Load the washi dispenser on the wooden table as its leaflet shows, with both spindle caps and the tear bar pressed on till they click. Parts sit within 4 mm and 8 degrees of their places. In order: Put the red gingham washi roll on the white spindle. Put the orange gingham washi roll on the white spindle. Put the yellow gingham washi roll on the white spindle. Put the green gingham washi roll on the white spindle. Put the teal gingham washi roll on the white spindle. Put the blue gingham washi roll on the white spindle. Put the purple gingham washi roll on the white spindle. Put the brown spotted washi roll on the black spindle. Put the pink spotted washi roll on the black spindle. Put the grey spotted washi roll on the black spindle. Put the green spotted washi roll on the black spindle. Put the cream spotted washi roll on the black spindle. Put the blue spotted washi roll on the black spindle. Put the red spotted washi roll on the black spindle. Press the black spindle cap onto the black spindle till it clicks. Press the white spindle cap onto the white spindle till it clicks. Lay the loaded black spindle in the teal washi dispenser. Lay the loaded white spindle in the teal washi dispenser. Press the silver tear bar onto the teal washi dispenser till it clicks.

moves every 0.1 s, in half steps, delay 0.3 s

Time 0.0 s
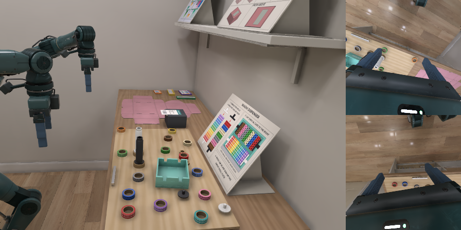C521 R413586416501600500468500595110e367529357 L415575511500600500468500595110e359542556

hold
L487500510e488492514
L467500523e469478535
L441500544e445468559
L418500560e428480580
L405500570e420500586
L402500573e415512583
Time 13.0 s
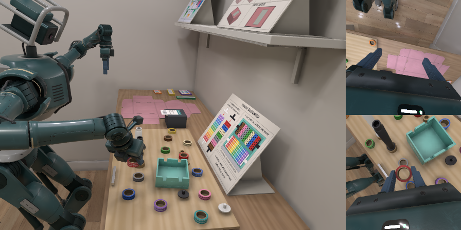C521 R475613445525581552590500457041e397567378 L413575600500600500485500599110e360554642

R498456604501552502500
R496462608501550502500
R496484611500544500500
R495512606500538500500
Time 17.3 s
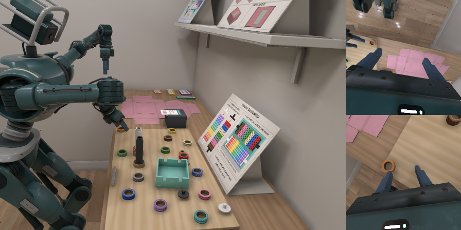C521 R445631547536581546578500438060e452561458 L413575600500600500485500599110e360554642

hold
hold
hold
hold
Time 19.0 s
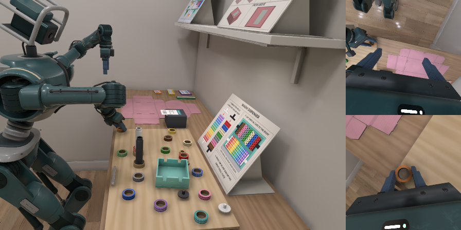C521 R443640556535581547580500441041e451567466 L413575600500600500485500599110e360554642

R508484481
R522468460500506500500
R536448436500524500500
R545436418500540500500e498454440
R550428409499554498500e496448440
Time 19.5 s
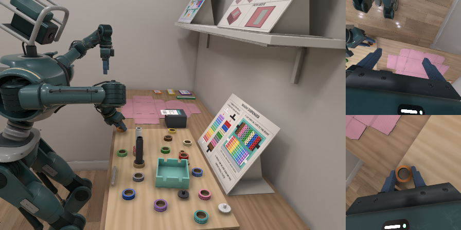C521 R445636552535581546579500439041e452565461 L413575600500600500485500599110e360554642

R552428405499562498500e492454445
R552428405497566500500e488452453
R553426402497568500500e485452456
R550426402497566500500e483456452
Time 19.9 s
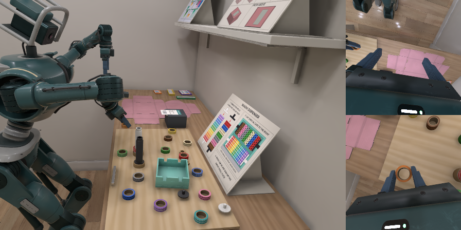C521 R455622533550581531552500415041e451555448 L413575600500600500485500599110e360554642

R550430402500562500500e479460451
R549452405500552500500
R546476410499538498500
R534500430497522500500
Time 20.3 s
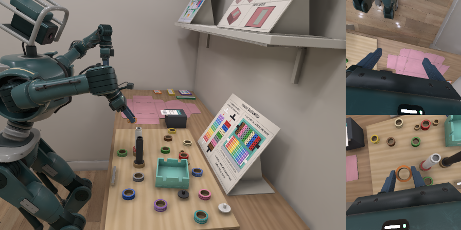C521 R466606512558581505507501400041e447546437 L413576600500600500485500599110e360554642

R521514455
R511512481
R503504495
hold
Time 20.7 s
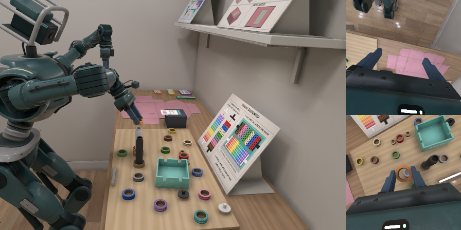C521 R473604497558581493489500401041e444546427 L413575600500600500485500599110e360554642

hold
hold
R498514501
R498530501
R498544501
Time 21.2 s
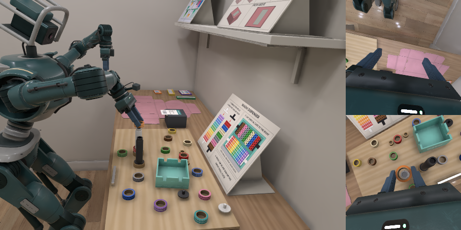C521 R473605496558581493489500401041e444547426 L413575600500600500485500599110e360554642

R498554501
R497574500e513538510
R499588498e513542510
R500576500e511538507
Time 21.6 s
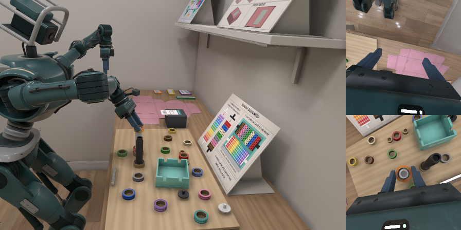C521 R473614496558581493489499401041e446552427 L413575600500600500485500599110e360554642

R498554501501500502515e507530509
R498528501501500502513e504514505
hold
hold
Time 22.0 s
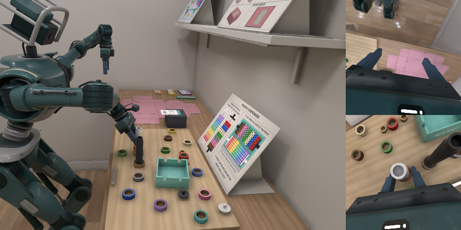C521 R473630496558581493489500401044e448560430 L413575600500600500485500599110e360554642

hold
hold
R500478500
R502450499499500498506
R502418499
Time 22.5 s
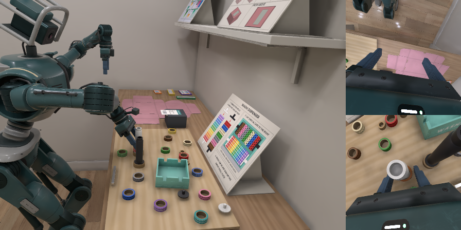C521 R473631496558581493489500401054e448560430 L413575600500600500485500599110e360554642

R505400506500498500500
R522418534500484500500e490454503
R541450565500470500500
R552492589500458500500
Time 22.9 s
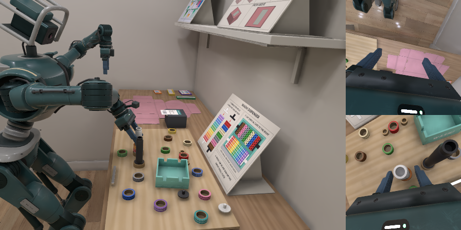C521 R473618496558581493489500401060e446552427 L413575600500600500485500599110e360554642

R558522599502452499500
R558538602502446499500
R558540605502442499500e517534548
R558538605502440499500e515534554
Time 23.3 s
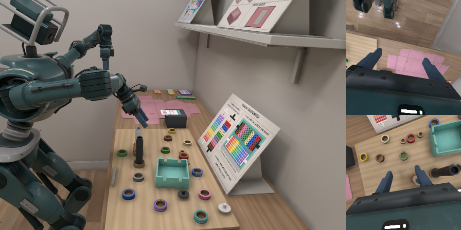C521 R482610511558581507513500401060e448552435 L413575600500600500485500599110e360554642

R558538602502442499500e512538557
R558540602503444500500
R556540599503450500500
R552544591503460498500
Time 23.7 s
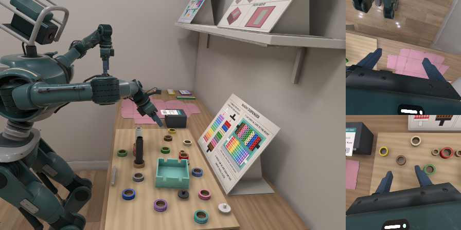C521 R495618533550581530553499415060e452559447 L413575600500600500485500599110e360554642

R546546581502470496500
R533540558500484497500
R520530535
R510516515
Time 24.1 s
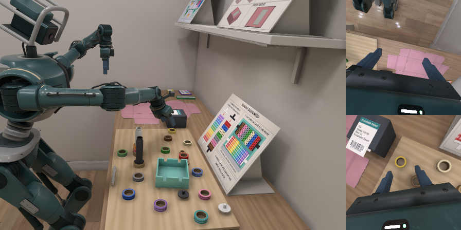C521 R507627553536581546578500437060e451572465 L413575600500600500485500599110e360554642

hold
hold
hold
hold
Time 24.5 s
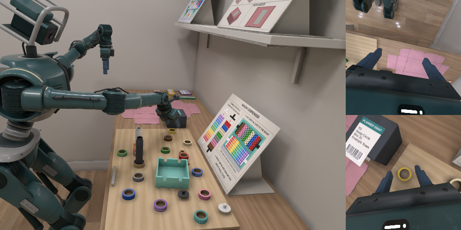C521 R511632560535581547581500441060e450576473 L413575600500600500485500599110e360554642

R500518500
R498534501500500500494
R498538501
R500532500
R499518498
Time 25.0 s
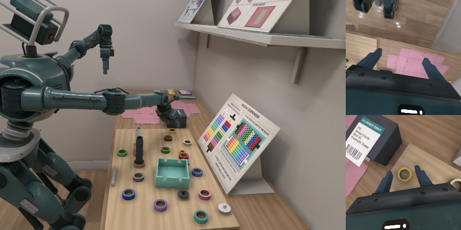C521 R511634560535581547581500441059e449578473 L413575600500600500485500599110e360554642

hold
R500500500
R501500502500500500479
hold
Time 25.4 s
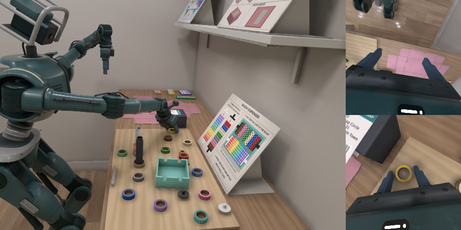C521 R510640560535581547581500441054e449580474 L413575600500600500485500599110e360554642

R500500500
hold
hold
hold
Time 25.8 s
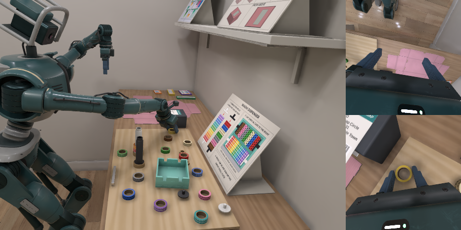C521 R511640560535581547581500441042e449580474 L413575600500600500485500599110e360554642

R490486485
R479470463500504500500
R466450441501518502500
R456436425500532503500
R453428415500542503500
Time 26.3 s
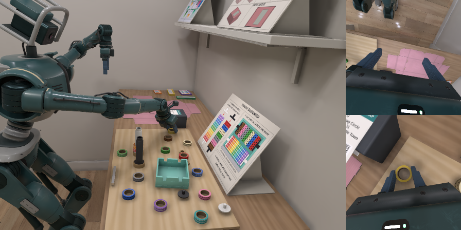C521 R509638558536581547580500440041e451577468 L413576600500600500485500599110e360554642

R453428412498548501500
R453428412498554501500
R452428410498558501500
R452426410498558501500
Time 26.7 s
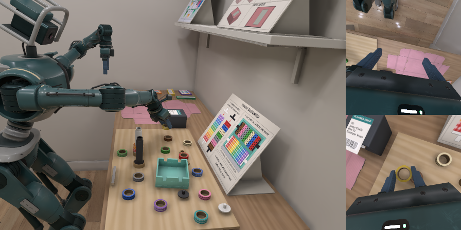C521 R500624542546580538563500422041e452561450 L413575600500600500485500599110e360554642

R452428410498556501500e480440465
R449434407498554501500
R445450405498550501500
R447482407498540501500
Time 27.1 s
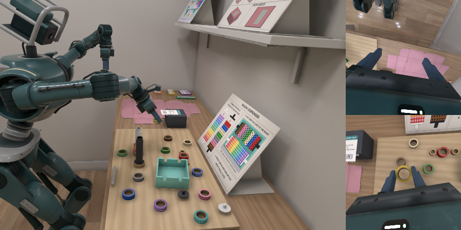C521 R489608523557580516527501404041e448548439 L413575600500600500485500599110e360554642

R450514415497530502500
R460528437497518502500
R476526463
R489516483
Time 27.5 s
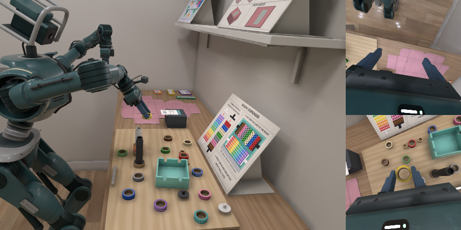C521 R478600503559580498495501400041e444544429 L413575600500600500485500599110e360554642

hold
hold
hold
hold
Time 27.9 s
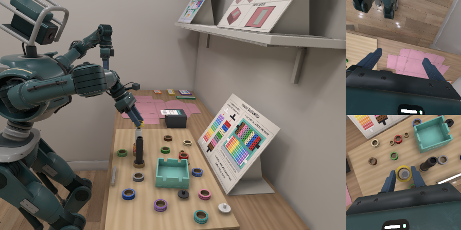C521 R473605496558581494489500401041e444545426 L413575600500600500485500599110e360554642

R500514500e501500502
R500526500
R500538500
R498546501
R497564500
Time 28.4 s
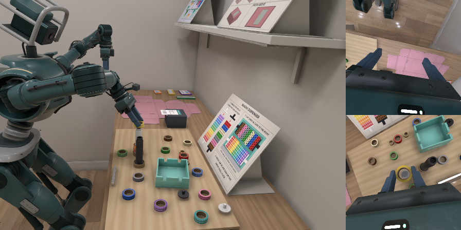C521 R473607496558581493489500401041e444546427 L413575600500600500485500599110e360554642

R499576498
R500566500e512532511
R498546501502500499514e507518509
R498522501500500500513
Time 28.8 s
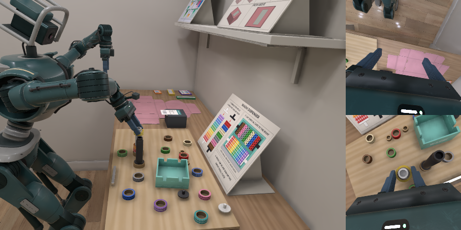C521 R473619496558581493489500401041e447553428 L413575600500600500485500599110e360554642

hold
R500500500
hold
hold
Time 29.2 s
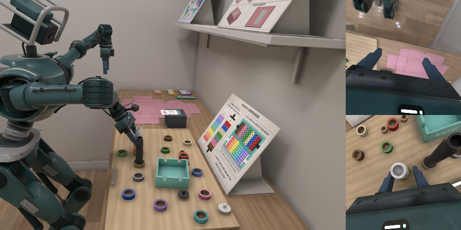C521 R473627496559581493489500401054e448556430 L413575600500600500485500599110e360554642

R484490500
R469482499501502502506
R451486496502516506500
R441500490503530513500
R446520489502534516500
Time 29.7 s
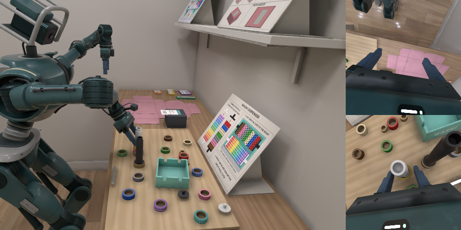C521 R470625496558581494489500401054e448555430 L413575600500600500485500599110e360554642

R456534486501532514500
R470534488502520509500
R481526492e502510503
R491514495
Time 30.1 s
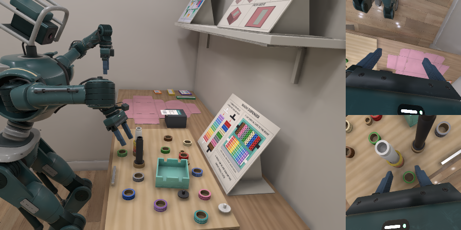C521 R459629494547587483466500406060e449558434 L413575600500600500485500599110e360554642

hold
hold
hold
hold
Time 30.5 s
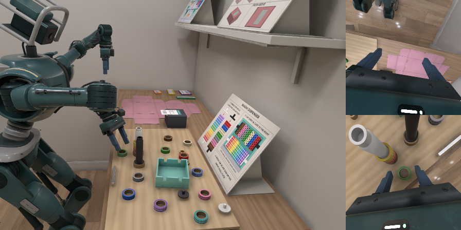C521 R456632493545587483464500407060e450560434 L413575600500600500485500599110e360554642

R501518502
R502534503500500500494
R502538503
R501532502
R500520500
hold
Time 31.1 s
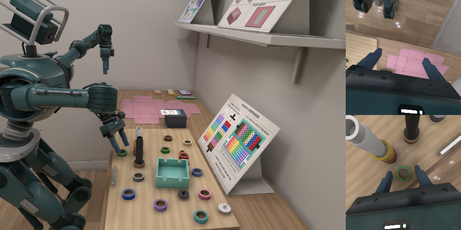C521 R456637493545587482464500407054e450563435 L413575600500600500485500599110e360554642

hold
R500500500500500500479
hold
hold
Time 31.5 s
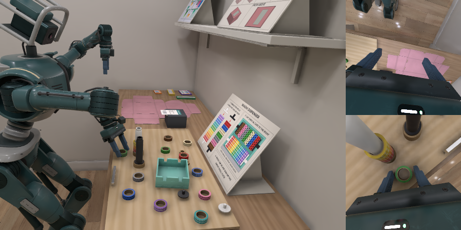C521 R456640493545587482464500407054e450565436 L413575600500600500485500599110e360554642

hold
hold
hold
R500472500
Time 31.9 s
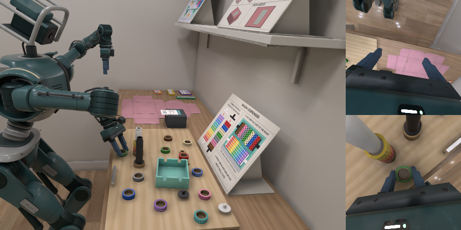C521 R456640493545587482464500407041e450565436 L413575600500600500485500599110e360554642

R500442500
R501410502e490444485
R504386502e484426482
R512376503
R525386503
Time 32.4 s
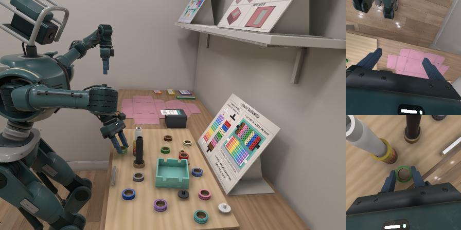C521 R456632493545587483464500407041e449558433 L413575600500600500485500599110e360554642

R557416508
R581450512
R570490511
R543516506
